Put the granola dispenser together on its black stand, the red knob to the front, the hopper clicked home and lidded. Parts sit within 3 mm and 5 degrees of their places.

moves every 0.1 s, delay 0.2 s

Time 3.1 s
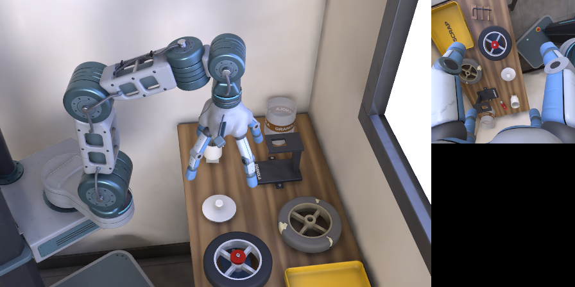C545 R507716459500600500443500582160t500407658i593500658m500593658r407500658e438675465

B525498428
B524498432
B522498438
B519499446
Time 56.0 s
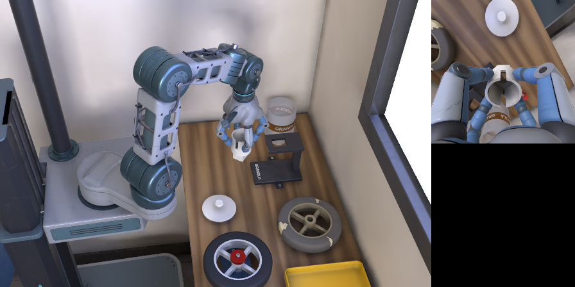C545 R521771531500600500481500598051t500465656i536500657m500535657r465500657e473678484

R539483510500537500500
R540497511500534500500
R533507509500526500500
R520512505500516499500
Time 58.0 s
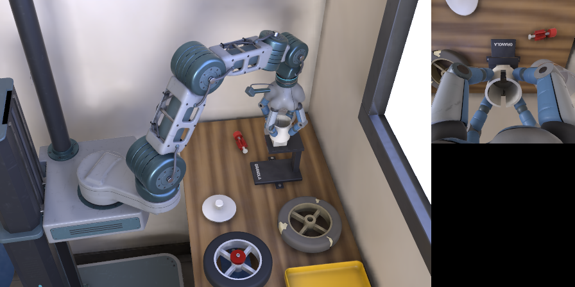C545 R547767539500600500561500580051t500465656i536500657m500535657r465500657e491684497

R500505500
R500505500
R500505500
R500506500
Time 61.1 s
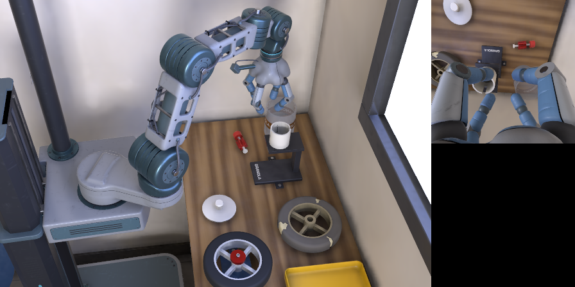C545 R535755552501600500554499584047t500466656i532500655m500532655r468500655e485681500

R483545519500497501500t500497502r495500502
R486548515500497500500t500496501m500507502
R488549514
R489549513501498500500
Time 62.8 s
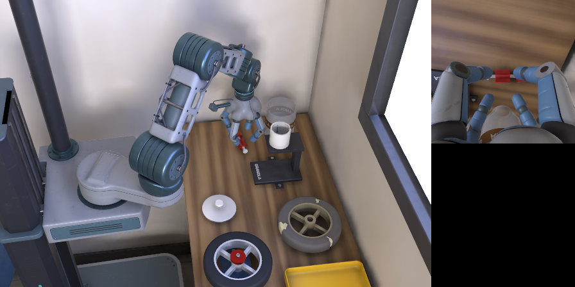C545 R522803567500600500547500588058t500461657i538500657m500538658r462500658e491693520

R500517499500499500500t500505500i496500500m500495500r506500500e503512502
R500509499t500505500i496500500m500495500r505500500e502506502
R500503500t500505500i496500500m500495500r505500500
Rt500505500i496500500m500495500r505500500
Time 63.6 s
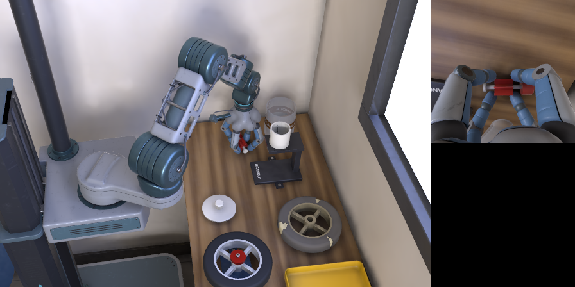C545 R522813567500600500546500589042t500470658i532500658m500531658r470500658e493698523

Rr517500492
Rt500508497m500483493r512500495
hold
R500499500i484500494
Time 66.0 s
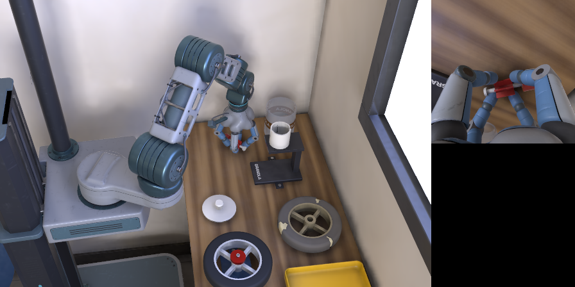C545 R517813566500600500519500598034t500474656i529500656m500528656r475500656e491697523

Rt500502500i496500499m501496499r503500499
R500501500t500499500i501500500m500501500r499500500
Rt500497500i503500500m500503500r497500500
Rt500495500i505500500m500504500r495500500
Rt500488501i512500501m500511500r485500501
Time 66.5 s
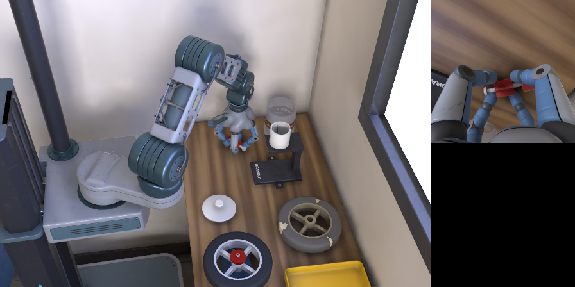C545 R518813566500600500519500598038t500472656i530500656m500530657r474500656e491697523

Rt500489501i514500501m500511500r484500501
Ri508500501m500507500r490500501
Ri501500500
R500499500t500493500i504500500m500507500r494500500
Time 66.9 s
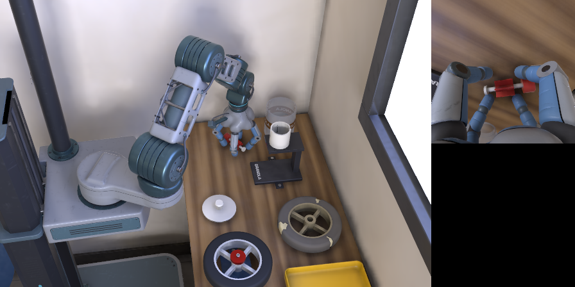C545 R518813566500600500519500598060t500461657i542500657m500540657r460500657e491697523

R500491500t500482500i516500500m500518500r482500500
R500482500500502500500t500483500m500517500
R499472501500510500500m500512500r488500500
R498466502500519500500t500496500
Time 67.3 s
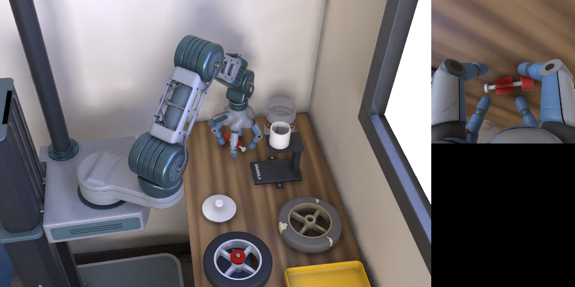C545 R518810566500600500519500598085t500448657i552500658m500551657r449500657e491696522

R497473503500526500500
R497485503500529500500
R498498503500523501500
R499506502500513501500
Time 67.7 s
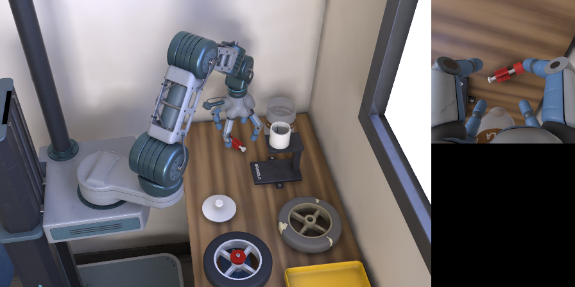C545 R517799567501600500548500588099t500441657i559500657m500559657r441500657e487690518

R499506501500505500500
hold
hold
R500500500500500500500
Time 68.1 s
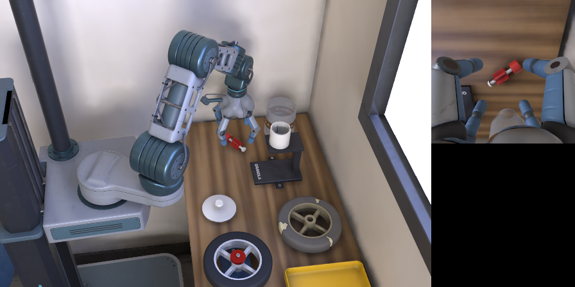C545 R516800568500600500562500578099t500441657i559500657m500559657r441500657e487690519

R500502500500501500500
R500507500500506500500
R500514500500511500500
R500520500500510500500e505512507
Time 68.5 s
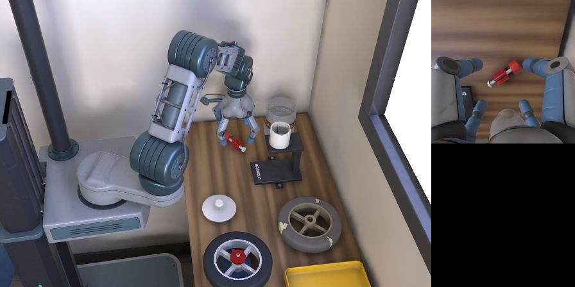C545 R516801568500600500564500577099t500441657i559500657m500559657r441500657e487690519

R500523500500506500500t500506500i494500500m500494500r506500500
R500521500501503500500t500512500i488500500m500488500r512500500
R500517500t500504500i498500500m500497500r503500500
R500509500t500505499i492500499m500492499r508500499
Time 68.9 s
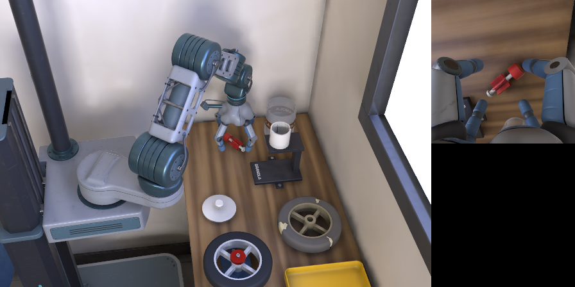C545 R516809568500600500573500569093t500444657i556500657m500556657r444500657e489694522

R500503500t500509498i484500497m500485497r516500497
Rt500516497i475500494m500476494r525500494
Ri475500494m500480495r525500494
Ri476500494m500489497r524500494
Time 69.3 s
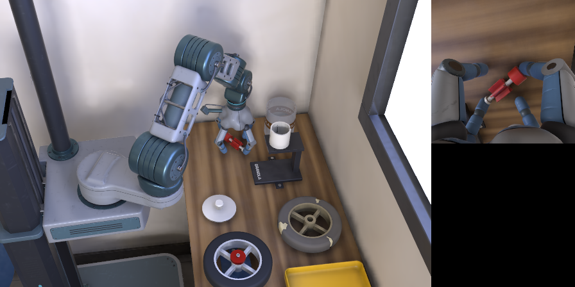C545 R516813568500600500573500568068t500455656i550500657m500543656r450500657e490697524

Rt500491503i496500501m500515505r504500501
Ri495500500
Ri494500500m500515504r505500500
Ri493500500r507500500
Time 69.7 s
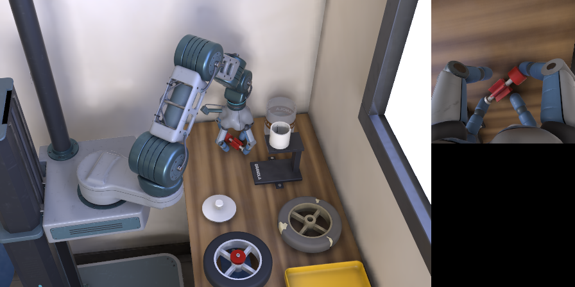C545 R516813568500600500573500568059t500459656i551500658m500536655r449500658e490697524

Rt500499500i492500499r508500499
R500499499i491500499r509500499
R501491499i490500499
R502479498500498500500i489500499r510500499
R505465495500495500500i489500498r511500498
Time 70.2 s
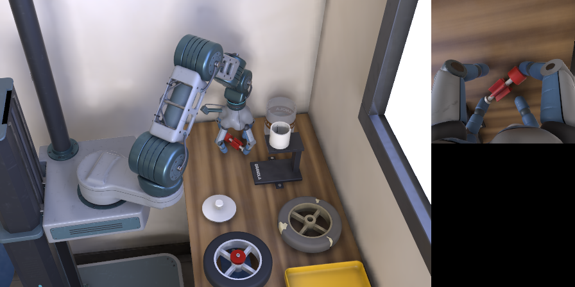C545 R516812568500600500573500568073t500454657i551500658m500546658r449500658e490696524

R508454492500492500500i488500498r512500498
R511449489500490500500r513500498
R513448487499489500500i487500497r513500497
R514448486499488500500i486500497r514500497
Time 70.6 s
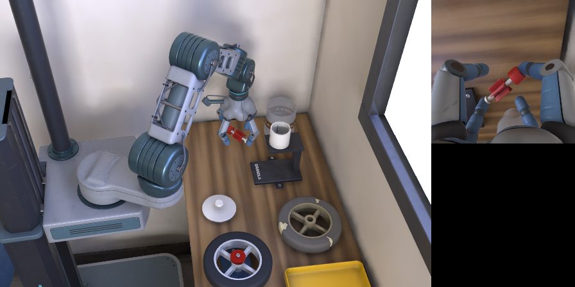C545 R518799566500600500568499573074t500454657i550500658m500546658r449500658e488690517

R515448486500486500500r515500497
R517450483500484500500i485500497
R520452480499482500500r516500497
R526461475499477500500i484500496r517500496
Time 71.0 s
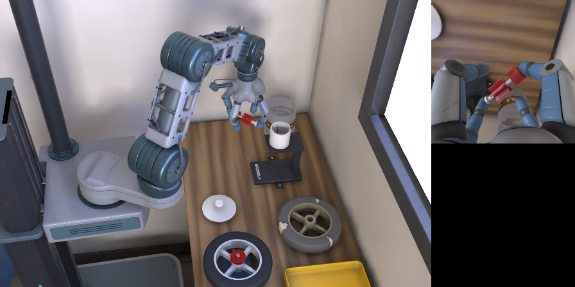C545 R524776560501600501554499584074t500454657i550500658m500546658r450500658e484683506

R532472469499471500500i483500496
R535485465499468500500r518500496
R534495467499469500500i482500496r518500496
R525504476499477500500i481500496r519500496
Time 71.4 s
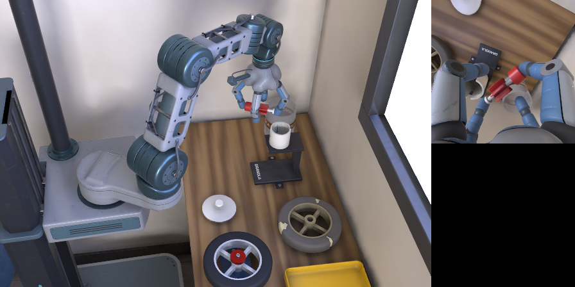C545 R534760550500600500522499598074t500454657i550500658m500546658r450500658e484681499

R514509486500487500500i481500495r520500495
R505508495500494499500i480500495
R501503499i479500495r521500495
hold
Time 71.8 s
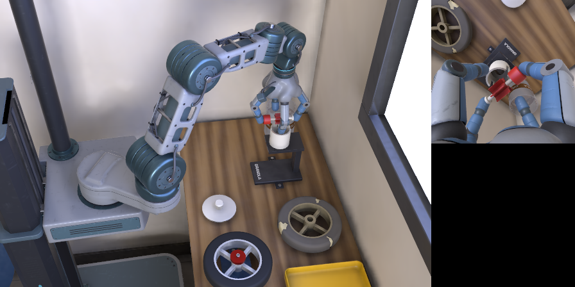C545 R545760539500600500488500599074t500454657i550500658m500546658r450500658e489683496

Ri478500495r522500495
Ri477500494r523500494
R500501500
R500506499i476500494r524500494
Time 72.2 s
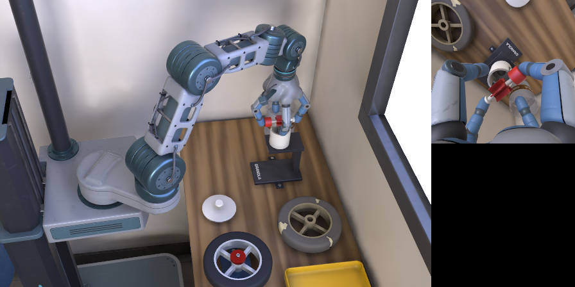C545 R546761539500600500486500599074t500454657i550500658m500546658r450500658e489683496

R500511499500500501500e503505499
R500513499i475500494r525500494e504506499
R500513499i474500493r525500493
R499512500r526500493
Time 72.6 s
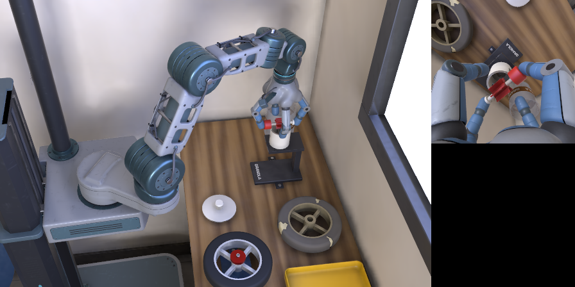C545 R546764539500600500486500599074t500454657i550500658m500546658r450500658e489684496

R499512500i473500493r527500493
R500512500
R500512500i472500492r528500492
R500512500
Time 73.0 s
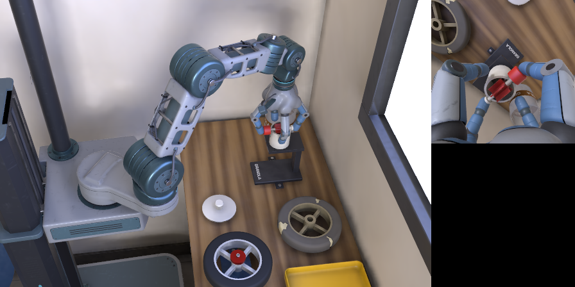C545 R545769538500600500486500599074t500454657i550500658m500546658r450500658e490685496

R500511500i471500492r529500492
R500506500i470500492
R500502500r530500491
Ri469500491
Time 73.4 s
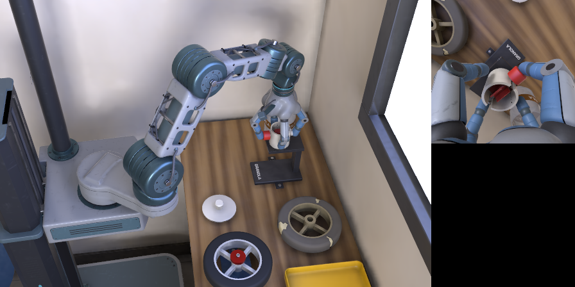C545 R546774539500600500486500599074t500454657i550500658m500546658r450500658e492686497

Rr531500491
Rt500493500i475500493m500507500r525500493
Rt500487500i482500495m500513500r518500495
R500500500i484500495r516500495
Ri485500496r514500496
Ri487500497r513500497
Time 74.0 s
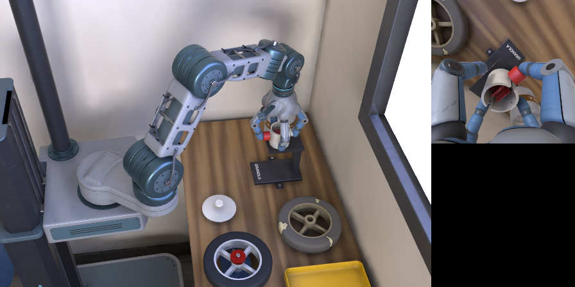C545 R545775539500600500486500599086t500447658i550500658m500552658r450500658e492686497

Ri489500497r511500497
Ri491500498r509500498
Ri492500498r508500498
Ri494500499r506500499
R500499500t500497500i499500500m500504500r502500500
R500491500t500493500i505500501m500508500r495500501
R500480502i508500501m500507500r492500501
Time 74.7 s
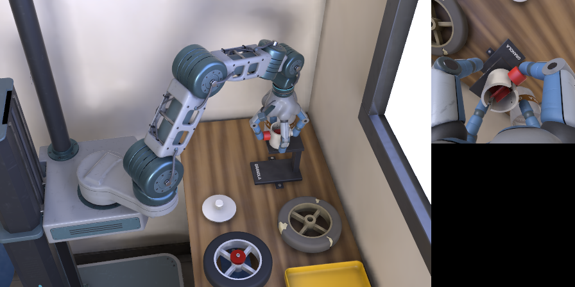C545 R546775539500600500486500599099t500441657i551500657m500559658r449500656e492686497

R502471511500498499500i510500501r490500501
R504467523500496500500i511500500r489500500
R507475537500494500500i508500500r492500500
R509487547500492500500i505500500r495500500
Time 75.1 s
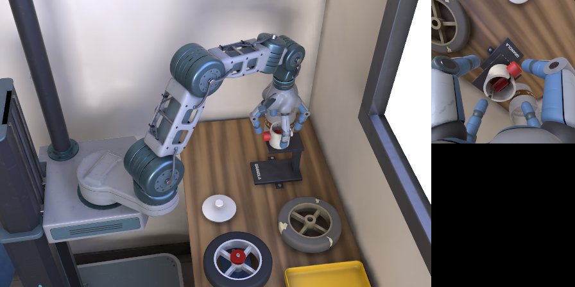C545 R546767540500600500485500599112t500434657i558500658m500566658r442500658e490685497

R509500552499491500500r497500500
R509509551499492500500
R508519545500493500500
R507525537501494499500
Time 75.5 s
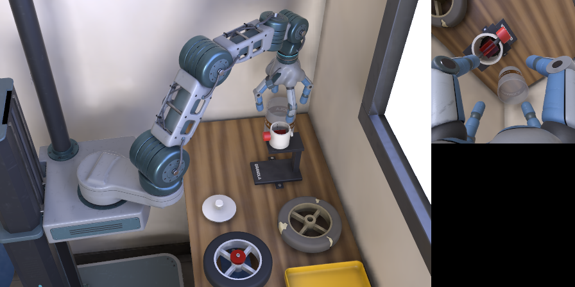C545 R549760559500600500475500597113t500434657i566500658m500566658r434500658e496689510

R504525523501496499500
R502520512
R501511503500499500500
hold
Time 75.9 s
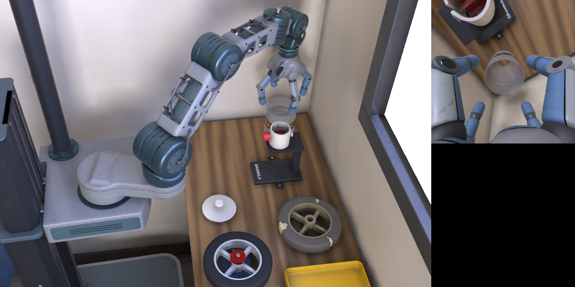C545 R552770574500600500466500594113t500434657i566500658m500566658r434500658e501696524

hold
hold
R500508500
R500517500
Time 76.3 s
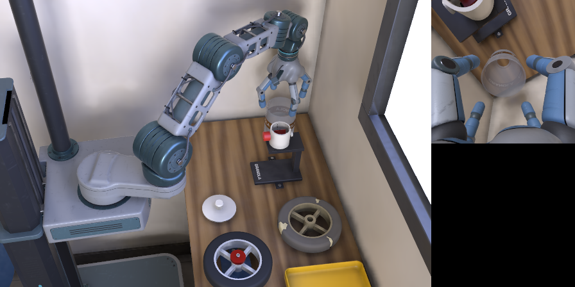C545 R552772575500600500465500594113t500434657i566500658m500566658r434500658e502697525

R500523500e503508500
R499525500t500505500i496500500m500495500r505500500e503509500
R499522500e502508500
R500518500t500505500i496500500m500495500
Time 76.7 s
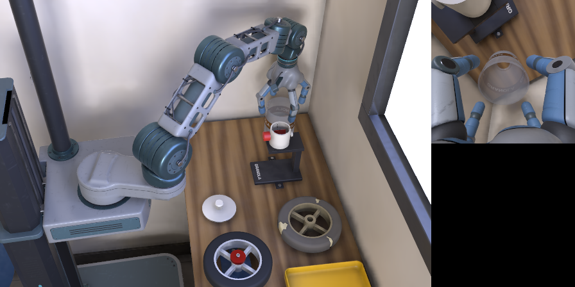C545 R552780575500600499466500594113t500434657i566500658m500566658r434500658e503699525

R500510500t500505500i496500500m500495500r505500500
R500503500t500505500i496500500m500495500r505500500
Rt500505500i496500500m500495500r505500500
Rt500505500i495500500m500495500r505500500
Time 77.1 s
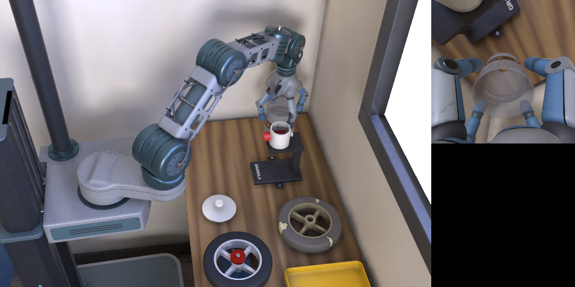C545 R552786575500600499465500594100t500441657i561500658m500560658r440500658e504702526

Rt500505500i495500500m500495500r505500500
Rt500499500i495500500m500500499r505500500
Rt500499500i500500499r500500499
Rt500514497i480500496m500479496r520500496
Rt500529493i459500488m500458489r541500488
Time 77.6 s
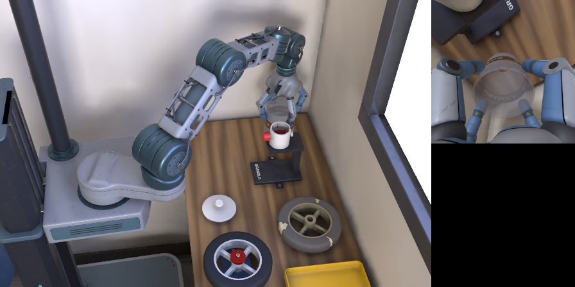C545 R552786575500600500466500594093t500445658i556500658m500557658r444500658e504702525

Rt500538487i446500477m500445478r555500477
R500498500t500536488
R500490499
R500480497i447500478
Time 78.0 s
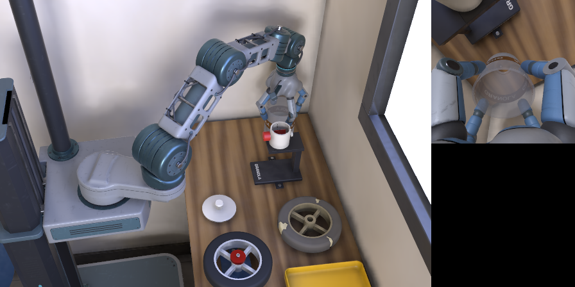C545 R552786575500600500466500594088t500447657i554500657m500554657r446500657e504702526

R499467492500501500500
R498456488501502500500
R497451485501503499500
R496450482500503498500
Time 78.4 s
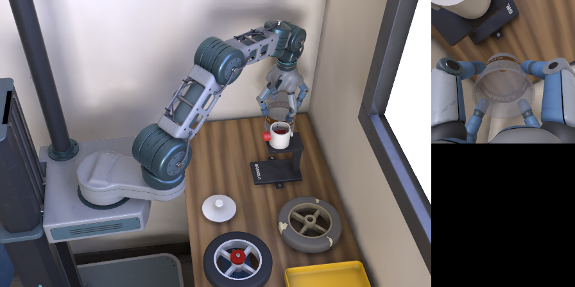C545 R552778574500600500466500594088t500447656i554500657m500554657r446500657e502698524

R494450480500503498500
R493450479501503497500
R492451477502504496500
R491453475502504495500
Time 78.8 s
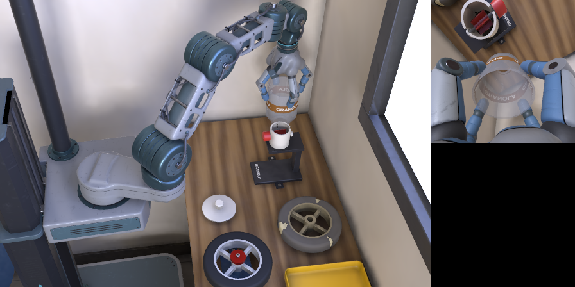C545 R550757567502600501470500595088t500447656i554500657m500554657r447500657e497690516

R491457470501505496500
R491464464501506496500
R490481459501507497500
R492498456501507498500
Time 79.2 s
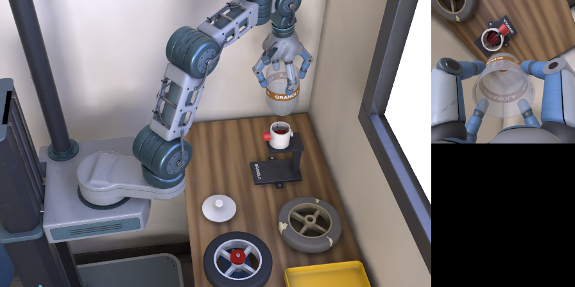C545 R547736556509600504476498597088t500447656i554500657m500554657r447500657e486681509

R496508465500506500500
R498511481e498501476
R499508496500501500500
hold
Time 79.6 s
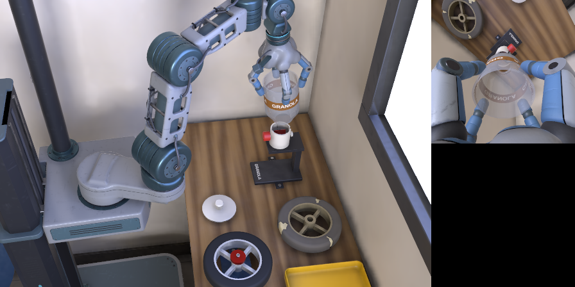C545 R544733539513599505486497599088t500447656i554500657m500554657r447500657e478678496

R500500499
hold
hold
R500504500
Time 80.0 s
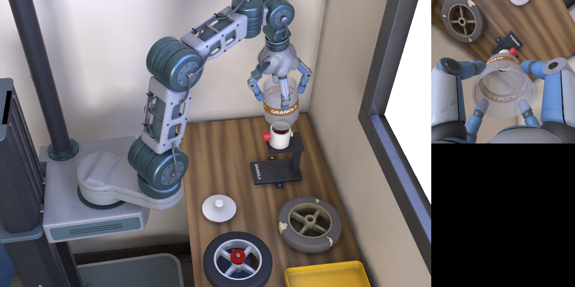C545 R544735538513599505487497599088t500447656i554500657m500554657r447500657e479678492

R501509501500500501500
R501509500
R500506499
R498503499
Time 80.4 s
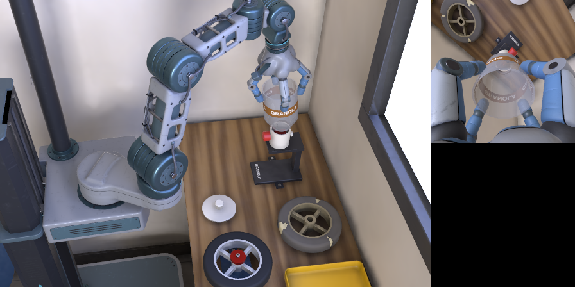C545 R544737538512599504487497599088t500447656i554500657m500554657r447500657e479678492

R497501499
R499500500500500502500
R502500501499500504500
R506500502498500505500
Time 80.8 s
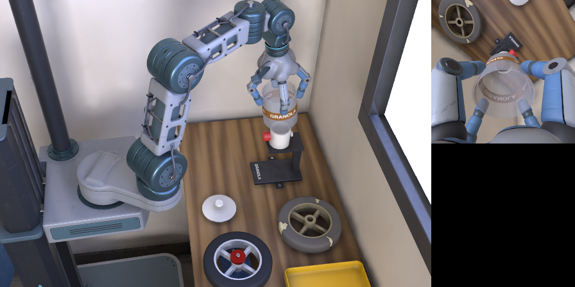C545 R544739537512599504487497599088t500447656i554500657m500554657r447500657e479678491

R507500503498500506500
R508501504498500506500
R508501502498500505500
R505500501498500503500
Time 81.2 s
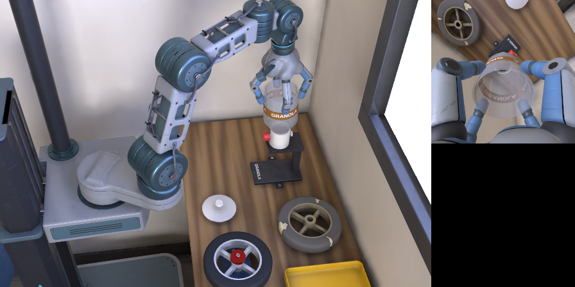C545 R545739538505600502487498599088t500447656i554500657m500554657r447500657e484680494

hold
R500500500500500500500
hold
hold
